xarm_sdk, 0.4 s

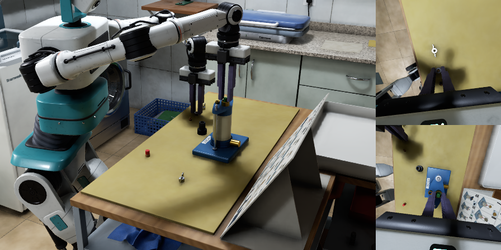R 569 -59 199, 0 0 -100, 94 -33 0, 18. L 445 207 31, 0 0 -100, 94 -33 0, 19. Base. Camera 637 -1382 713, -13 90 -42, 99 14 1
right.set_servo_cartesian([568.9, -59.4, 198.6, -179.9, -0.1, 70.8])
right.set_gripper_position(123)
left.set_servo_cartesian([445.2, 206.6, 30.5, -179.9, -0.1, 70.4])
left.set_gripper_position(123)
base.move(0.0, 0.0, 0.0)

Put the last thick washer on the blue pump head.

right.set_servo_cartesian([561.8, -79.7, 235.1, -180.1, 0.3, 72.8])
left.set_servo_cartesian([454.4, 190.9, 82.6, -180.1, 0.0, 71.4])
left.set_gripper_position(3)
base.move(0.0, -0.1, 0.0)
